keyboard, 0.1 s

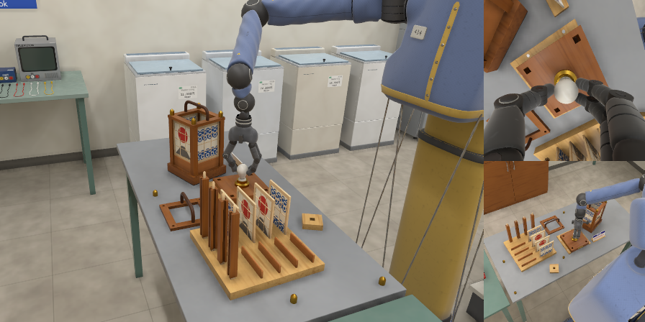R 27 708 1466, 0 100 0, 98 0 -19, 36, tips 0 -29 176, 15 29 178, -15 30 178. Base. Camera 1620, 2 42 91, 100 -4 0

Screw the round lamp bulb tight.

> e11 x15
